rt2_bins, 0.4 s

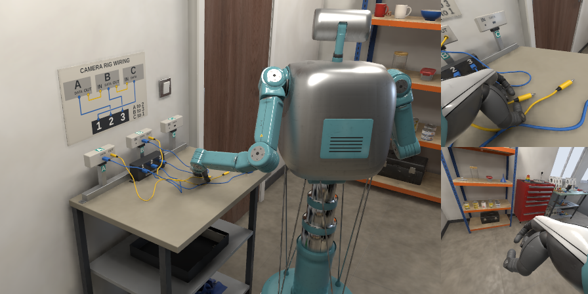R 430 -369 213, 55 15 -82, 26 -97 0, 10, tips 18 30 107, 17 65 108, 7 44 74. L 146 495 4, 27 -34 -90, -82 -57 -3, 11, tips 17 -29 106, 18 -66 108, 6 -43 74. Base. Camera -1486 537 860, 92 -6 -39, -6 -100 2

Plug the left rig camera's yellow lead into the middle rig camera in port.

0 128 128 128 128 128 128 230 128 128 128 128 128 128 128 128 128 131 120 127 138 135 134 225 128 128 128 128 128 128 128 128 128 128 128 128
